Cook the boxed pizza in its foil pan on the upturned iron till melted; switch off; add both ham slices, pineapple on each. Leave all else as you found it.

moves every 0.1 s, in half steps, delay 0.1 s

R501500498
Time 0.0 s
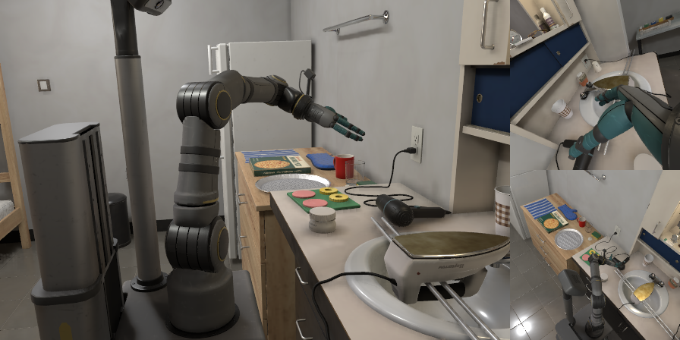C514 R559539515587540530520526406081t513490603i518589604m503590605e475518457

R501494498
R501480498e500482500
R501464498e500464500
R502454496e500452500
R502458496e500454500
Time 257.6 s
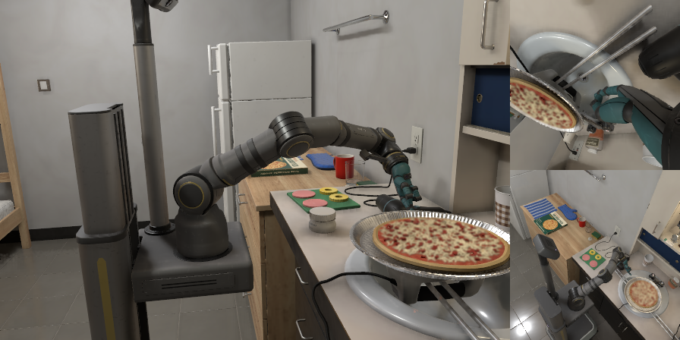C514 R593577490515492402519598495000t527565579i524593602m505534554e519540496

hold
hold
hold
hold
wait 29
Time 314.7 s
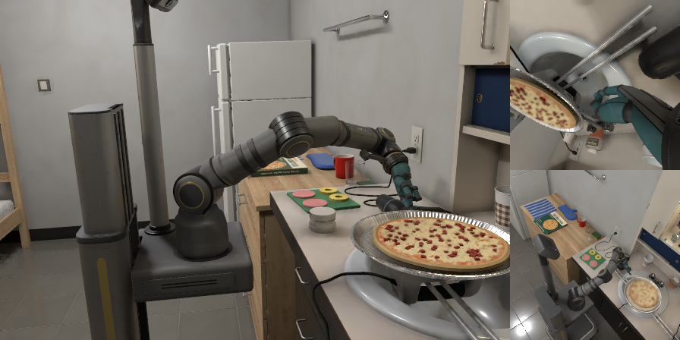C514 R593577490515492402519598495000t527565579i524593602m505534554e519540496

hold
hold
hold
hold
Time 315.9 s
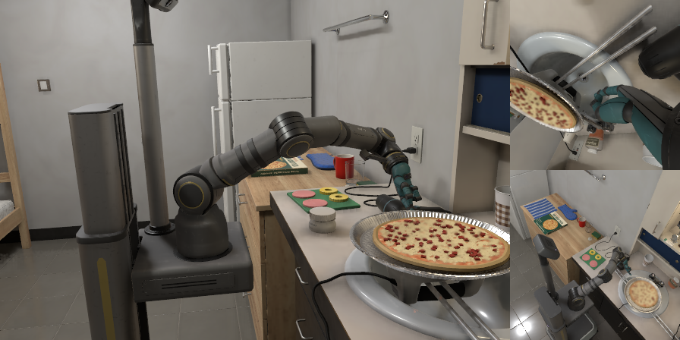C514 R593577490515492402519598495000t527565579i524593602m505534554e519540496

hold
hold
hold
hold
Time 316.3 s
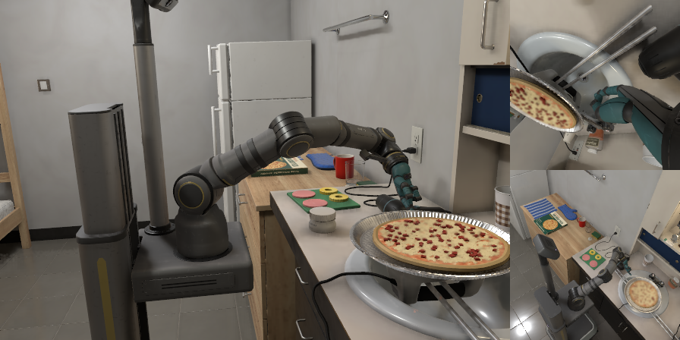C514 R593577490515492402519598495000t527565579i524593602m505534554e519540496

hold
hold
hold
hold
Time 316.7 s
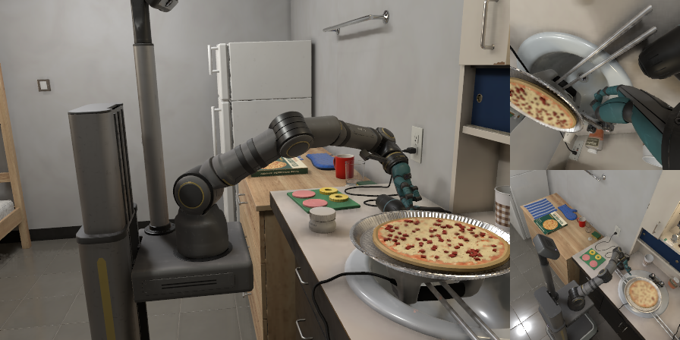C514 R593577490515492402519598495000t527565579i524593602m505534554e519540496

hold
hold
hold
hold
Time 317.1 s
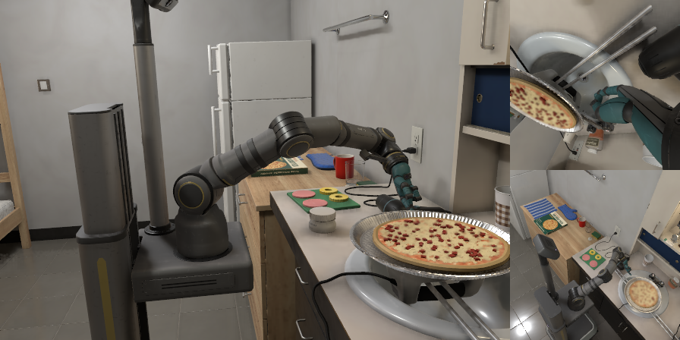C514 R593577490515492402519598495000t527565579i524593602m505534554e519540496

hold
hold
hold
hold
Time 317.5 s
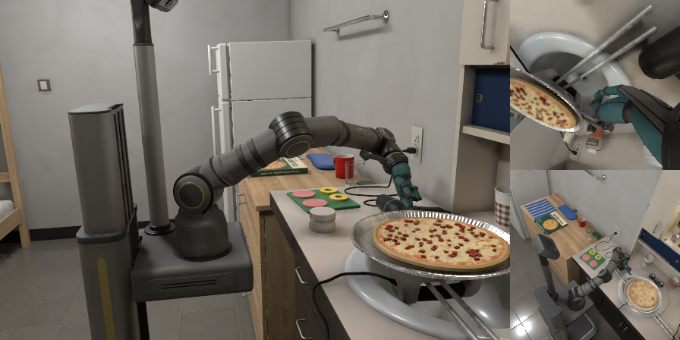C514 R593577490515492402519598495000t527565579i524593602m505534554e519540496

hold
hold
hold
hold
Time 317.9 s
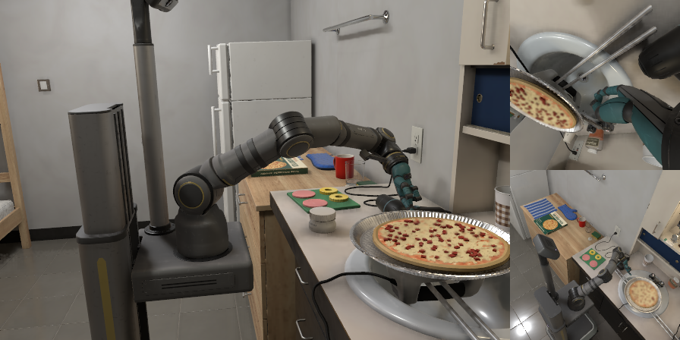C514 R593577490515492402519598495000t527565579i524593602m505534554e519540496

hold
hold
hold
hold
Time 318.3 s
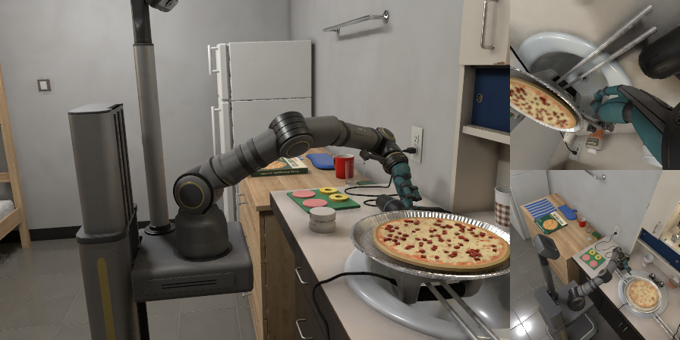C514 R593577490515492402519598495000t527565579i524593602m505534554e519540496

hold
hold
hold
hold
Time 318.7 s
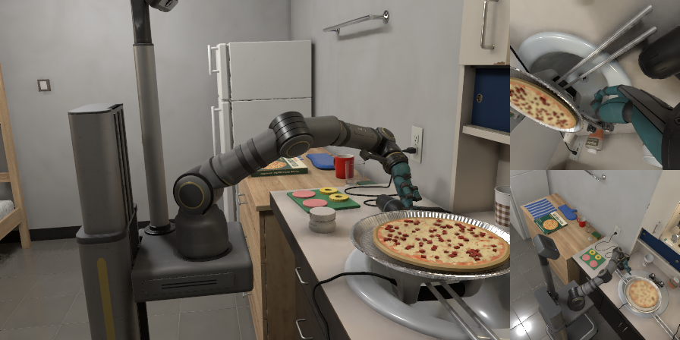C514 R593577490515492402519598495000t527565579i524593602m505534554e519540496

hold
hold
hold
hold
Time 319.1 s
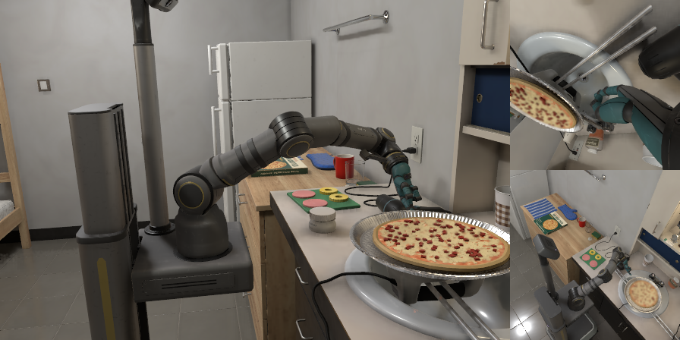C514 R593577490515492402519598495000t527565579i524593602m505534554e519540496

hold
hold
hold
hold
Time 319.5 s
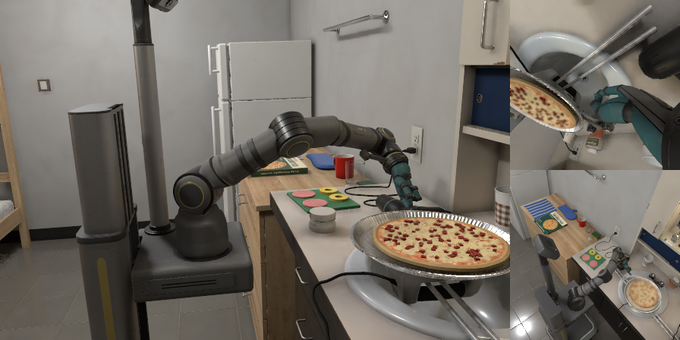C514 R593577490515492402519598495000t527565579i524593602m505534554e519540496

hold
hold
hold
hold
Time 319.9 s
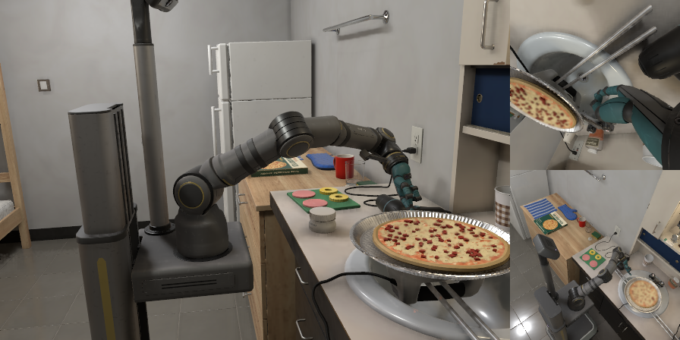C514 R593577490515492402519598495000t527565579i524593602m505534554e519540496

hold
hold
hold
hold
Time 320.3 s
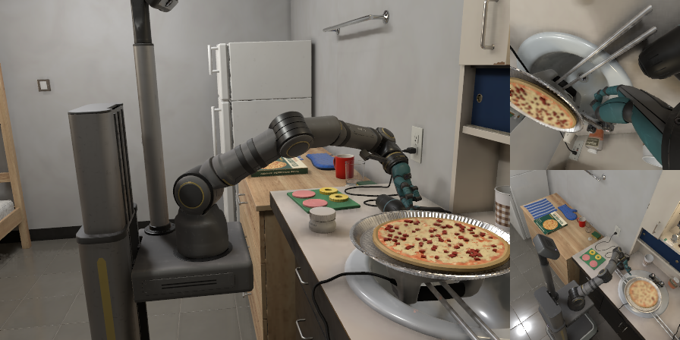C514 R593577490515492402519598495000t527565579i524593602m505534554e519540496

hold
hold
hold
hold
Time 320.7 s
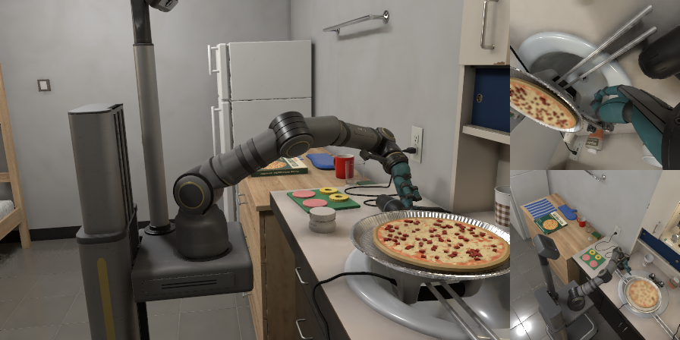C514 R593577490515492402519598495000t527565579i524593602m505534554e519540496

hold
hold
hold
hold
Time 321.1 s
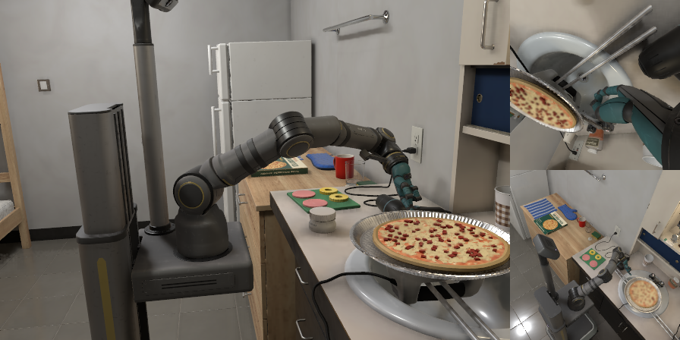C514 R593577490515492402519598495000t527565579i524593602m505534554e519540496

hold
hold
hold
hold
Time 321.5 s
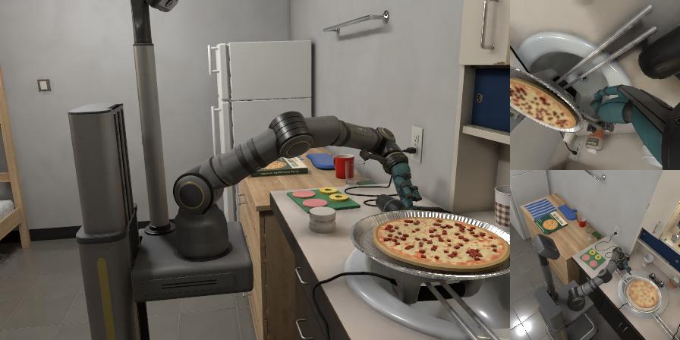C514 R593577490515492402519598495000t527565579i524593602m505534554e519540496

hold
hold
hold
hold
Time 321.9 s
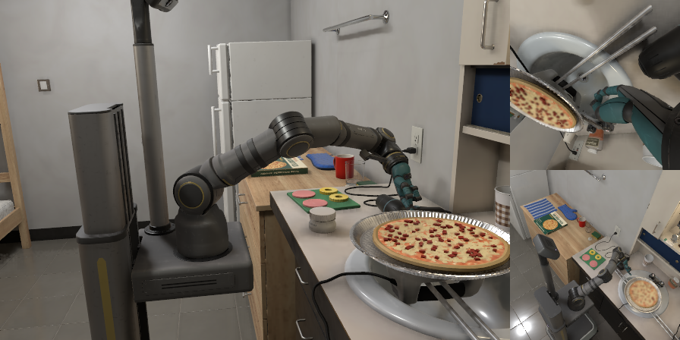C514 R593577490515492402519598495000t527565579i524593602m505534554e519540496

hold
hold
hold
hold
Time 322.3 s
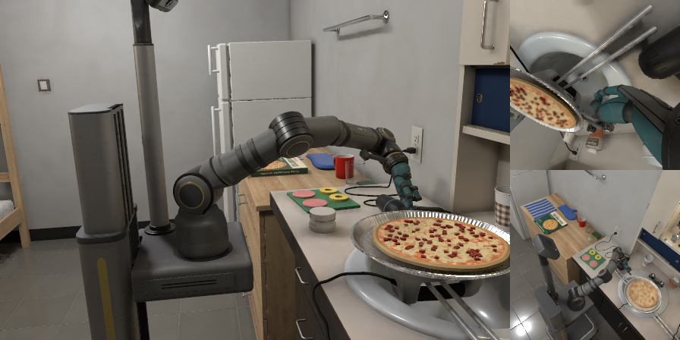C514 R593577490515492402519598495000t527565579i524593602m505534554e519540496

hold
hold
hold
hold
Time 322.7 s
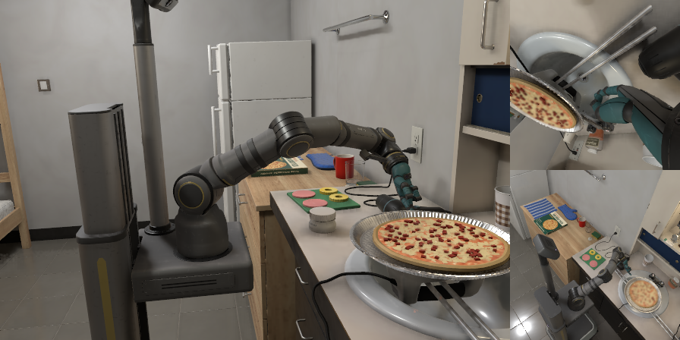C514 R593577490515492402519598495000t527565579i524593602m505534554e519540496

hold
hold
hold
hold
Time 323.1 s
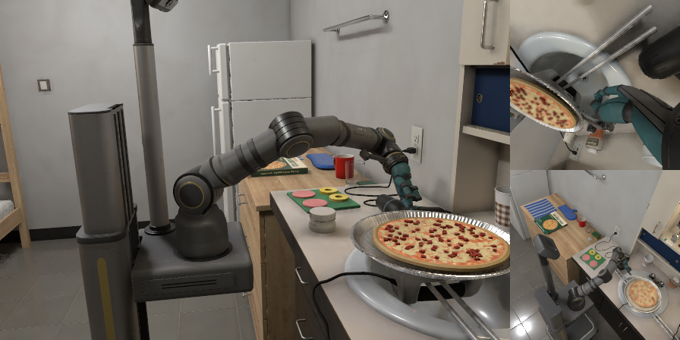C514 R593577490515492402519598495000t527565579i524593602m505534554e519540496

hold
hold
hold
hold
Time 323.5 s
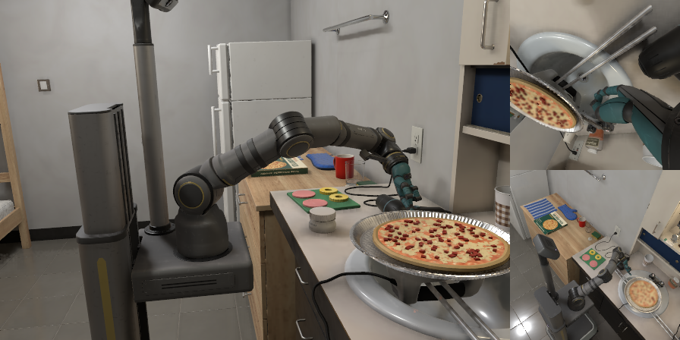C514 R593577490515492402519598495000t527565579i524593602m505534554e519540496

hold
hold
hold
hold
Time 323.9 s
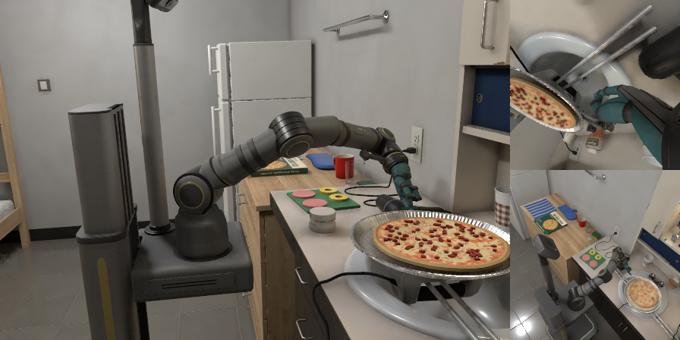C514 R593577490515492402519598495000t527565579i524593602m505534554e519540496

hold
hold
hold
hold
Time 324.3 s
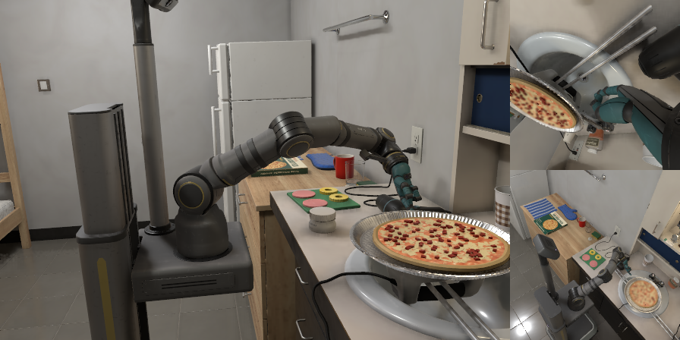C514 R593577490515492402519598495000t527565579i524593602m505534554e519540496

hold
hold
hold
hold
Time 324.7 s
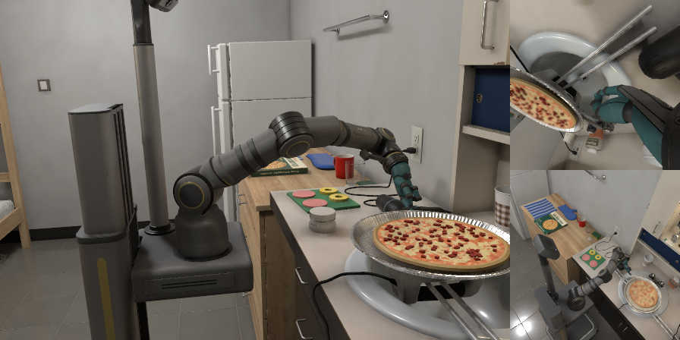C514 R593577490515492402519598495000t527565579i524593602m505534554e519540496

hold
hold
hold
hold
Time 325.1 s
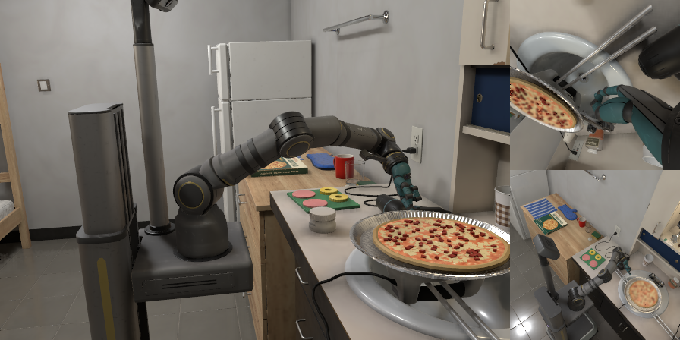C514 R593577490515492402519598495000t527565579i524593602m505534554e519540496

hold
hold
hold
hold
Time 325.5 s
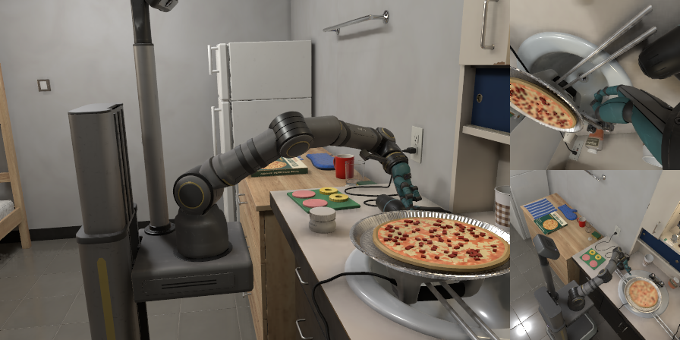C514 R593577490515492402519598495000t527565579i524593602m505534554e519540496

hold
hold
hold
hold
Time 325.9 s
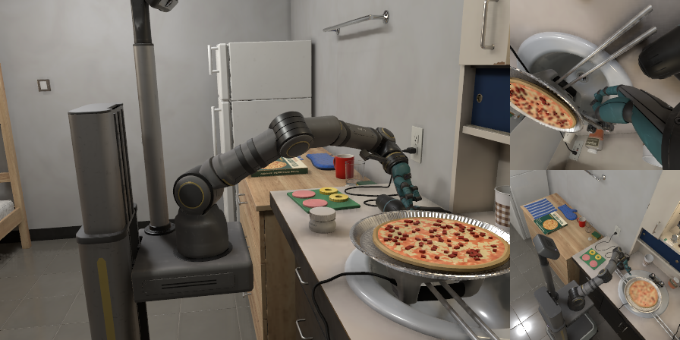C514 R593577490515492402519598495000t527565579i524593602m505534554e519540496

hold
hold
hold
hold
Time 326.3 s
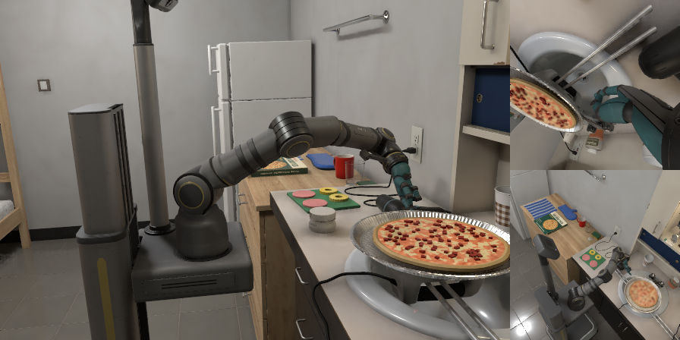C514 R593577490515492402519598495000t527565579i524593602m505534554e519540496

hold
hold
hold
hold
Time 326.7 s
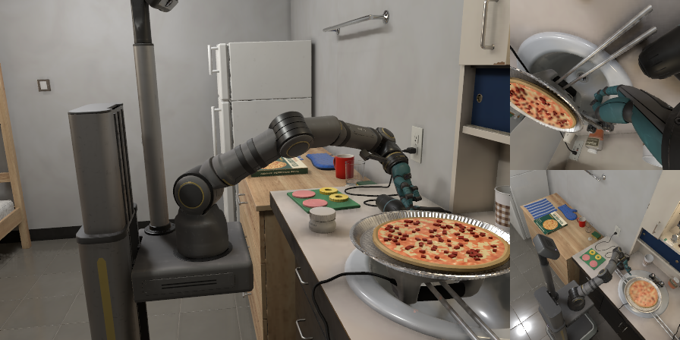C514 R593577490515492402519598495000t527565579i524593602m505534554e519540496

hold
hold
hold
hold
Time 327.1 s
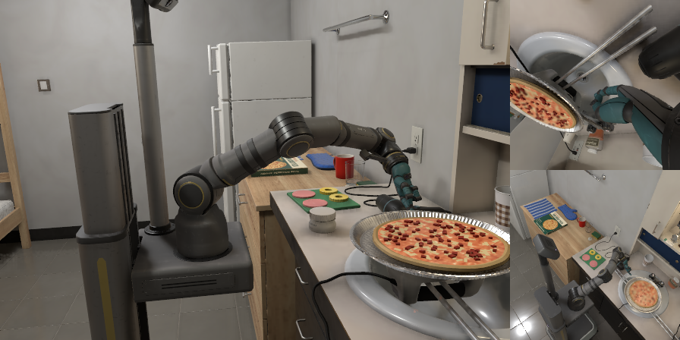C514 R593577490515492402519598495000t527565579i524593602m505534554e519540496

hold
hold
hold
hold
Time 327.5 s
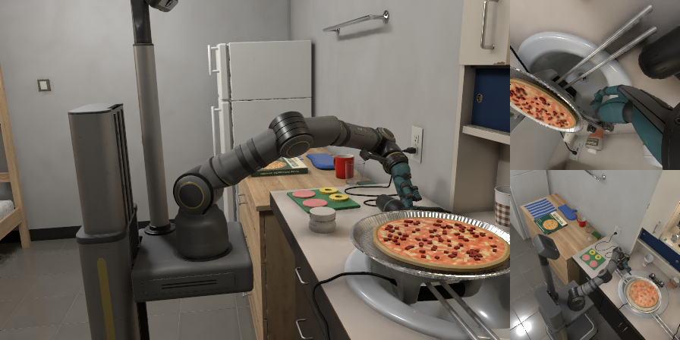C514 R593577490515492402519598495000t527565579i524593602m505534554e519540496

hold
hold
hold
hold
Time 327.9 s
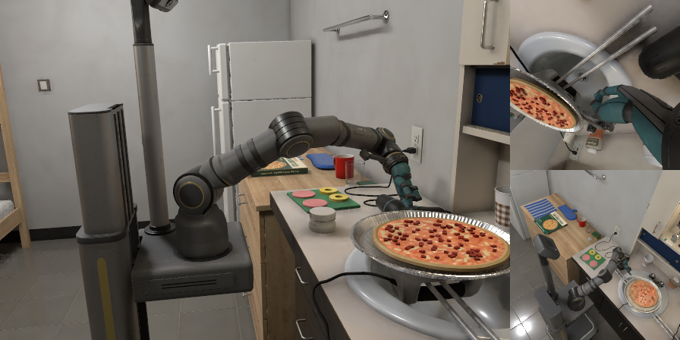C514 R593577490515492402519598495000t527565579i524593602m505534554e519540496

hold
hold
hold
hold
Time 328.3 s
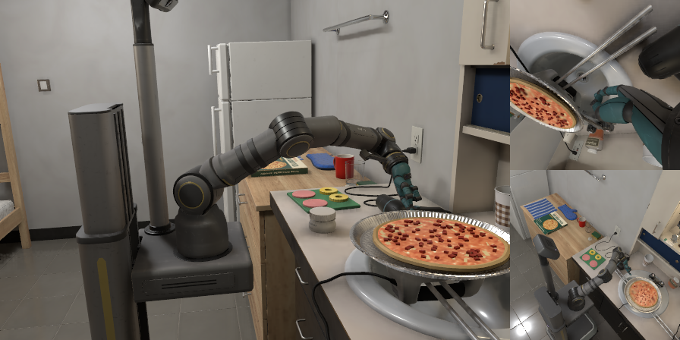C514 R593577490515492402519598495000t527565579i524593602m505534554e519540496

hold
hold
hold
hold
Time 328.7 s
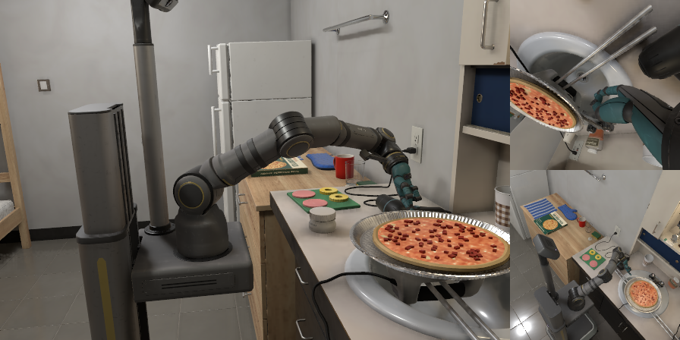C514 R593577490515492402519598495000t527565579i524593602m505534554e519540496

hold
hold
hold
hold
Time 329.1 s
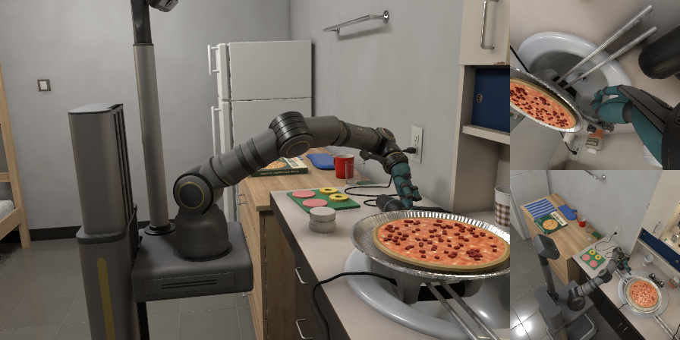C514 R593577490515492402519598495000t527565579i524593602m505534554e519540496

hold
hold
hold
hold
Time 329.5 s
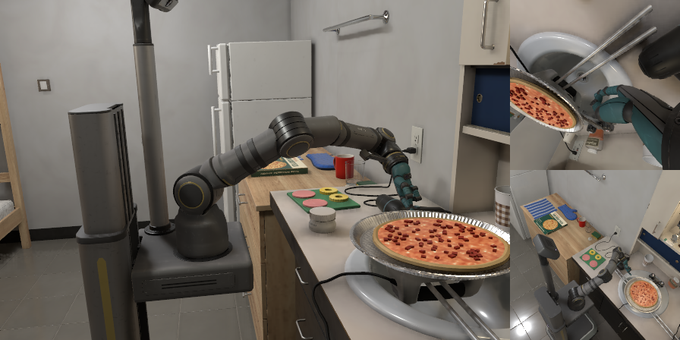C514 R593577490515492402519598495000t527565579i524593602m505534554e519540496

hold
hold
hold
hold
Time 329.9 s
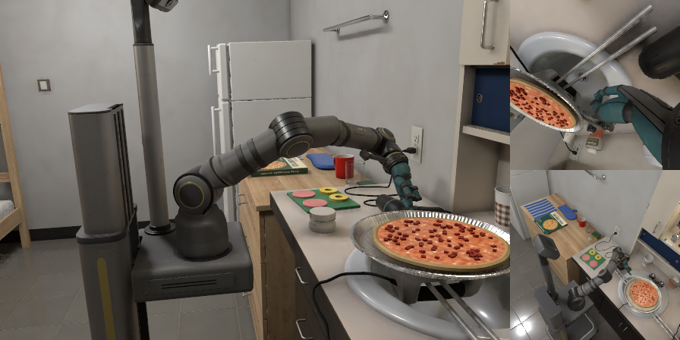C514 R593577490515492402519598495000t527565579i524593602m505534554e519540496

hold
hold
hold
hold
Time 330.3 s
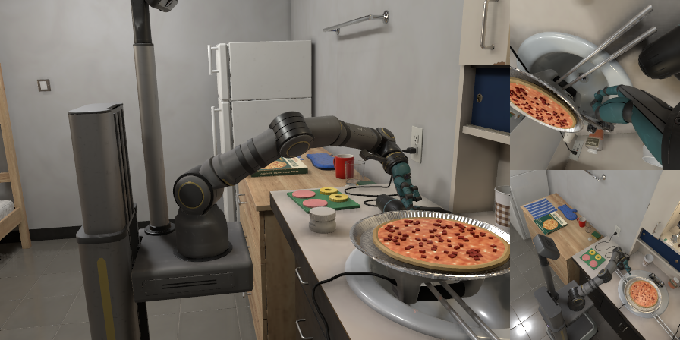C514 R593577490515492402519598495000t527565579i524593602m505534554e519540496

hold
hold
hold
hold
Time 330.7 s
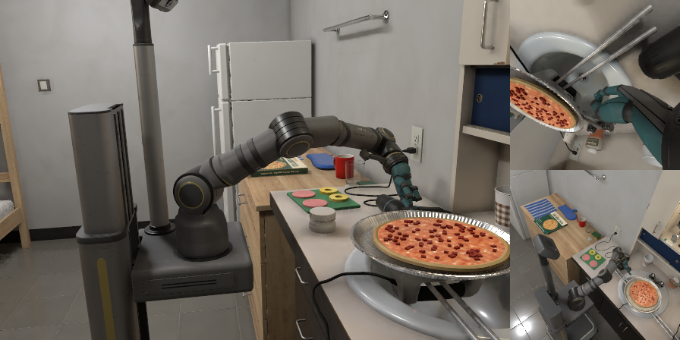C514 R593577490515492402519598495000t527565579i524593602m505534554e519540496

hold
hold
hold
hold
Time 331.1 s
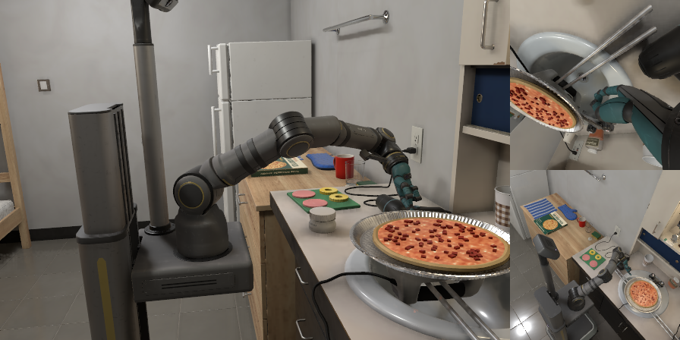C514 R593577490515492402519598495000t527565579i524593602m505534554e519540496

R501516478496504498500
R501534455492510498500
R504554428488516498500
R505564410484520496500
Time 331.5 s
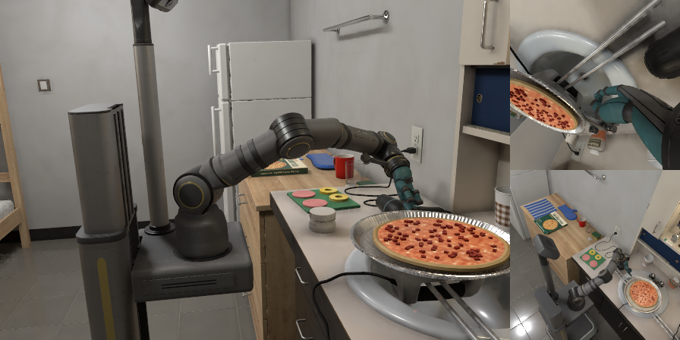C514 R593579486513489401519598492000t527565579i524593602m505534554e520541495

R509562398481524497500e519552481
R512554393480524496500e523560483
R518542394479522498500
R519530399479518498500
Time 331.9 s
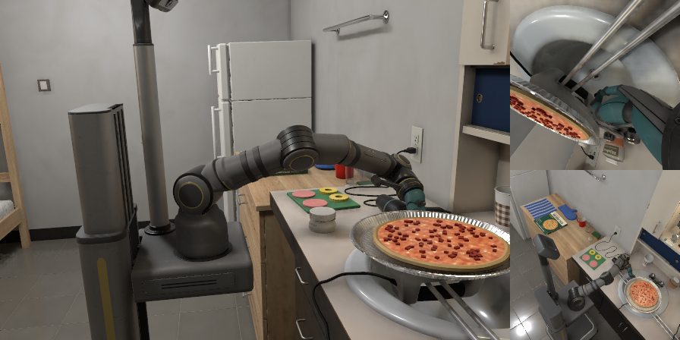C514 R594588472501480402520596480000t527565579i524593602m505534554e523548493

R519520413480510499500
R516512427483506498500
R510508451488502498500
R506502472
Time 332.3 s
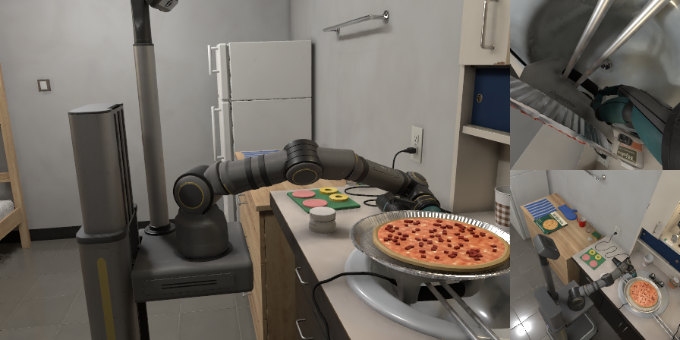C514 R597591459494470405519593470000t527565579i524593602m505534554e525556492

hold
hold
hold
hold
R497500494
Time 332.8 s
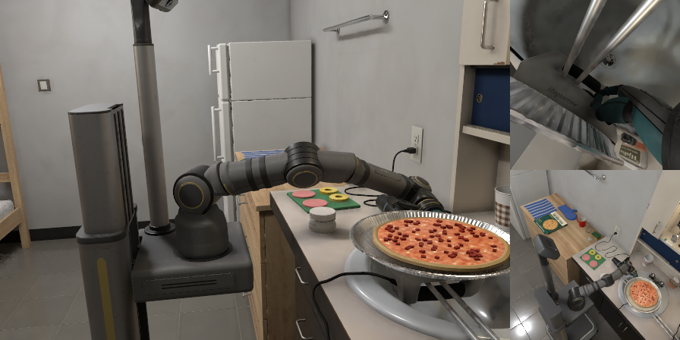C514 R597591456494468405519593467000t527565579i524593602m505534554e526557492

R495500488
hold
hold
hold
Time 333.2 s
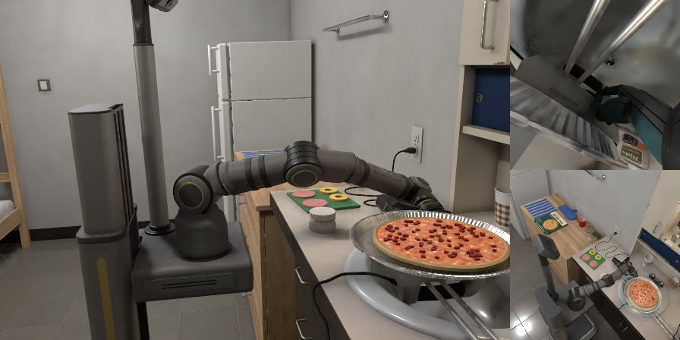C514 R597591455494468405519593468000t527565579i524593602m505534554e525557491

hold
R499500497i501500500
hold
R492500498
R484500501
R478500499
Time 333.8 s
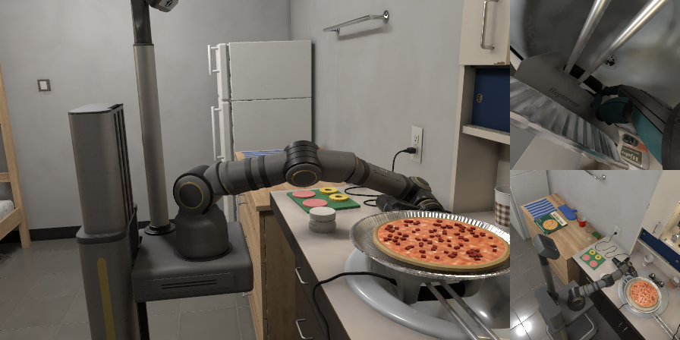C514 R597592455494468405519593468000t527565579i524592602m505534554e525556491

R473500499
R473498495
R474498493i502500499
R476498490
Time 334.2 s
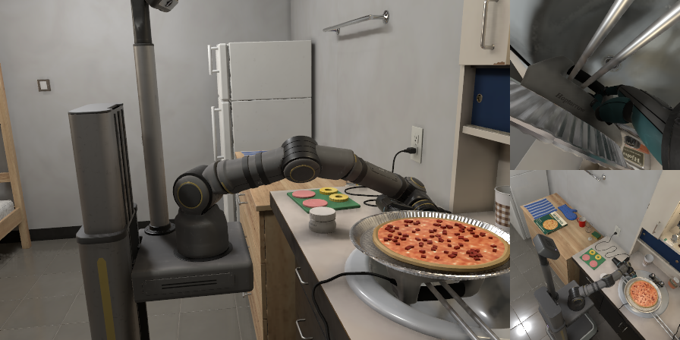C514 R593592455494468405520593468000t527565579i524592602m505534554e524553489

R478498486e489486478
Ri500499500
R490500493i500501500
Ri500501500
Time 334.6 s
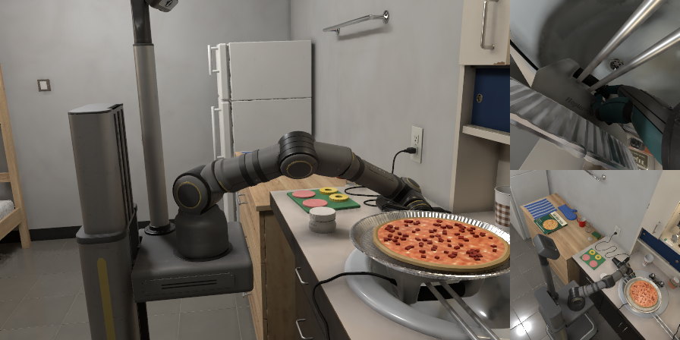C514 R590592454494468405519593468000t527565579i525592601m505534554e522550486

hold
Ri499499501
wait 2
R499498502i499499500
R499498506
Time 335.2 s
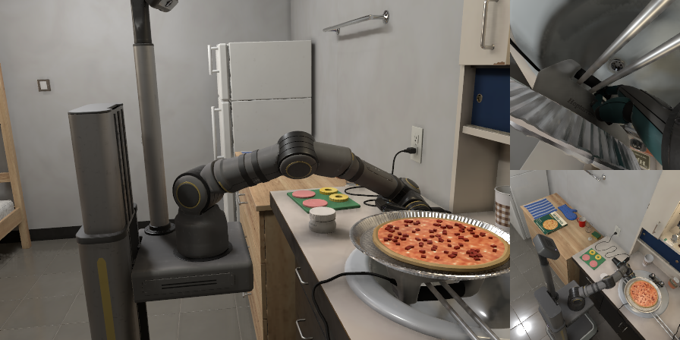C514 R589592454494468405519593468000t527565579i525592602m505534554e522550486

R510498515i498500500
R525498520i499500500
R543500514i500501500
R550500504
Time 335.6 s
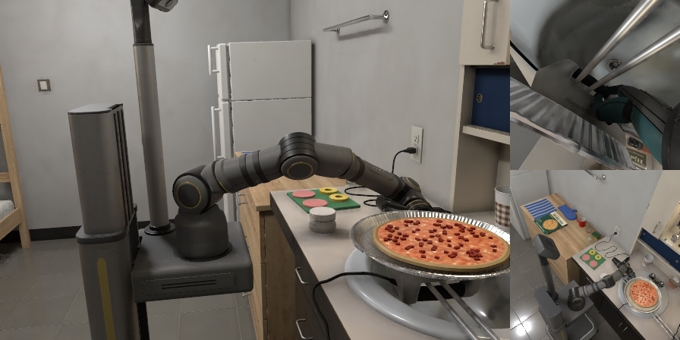C514 R591591456494468405519593468000t527565579i523592602m505534554e522551487

R540500494
R523500492
R507498490
hold
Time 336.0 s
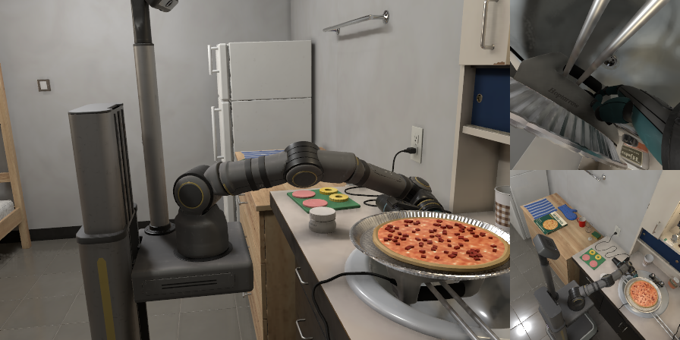C514 R597592455494468405519593468000t527565579i524593602m505534554e525557491

R493498496
R484498501
R478500499
R475500500i501499500
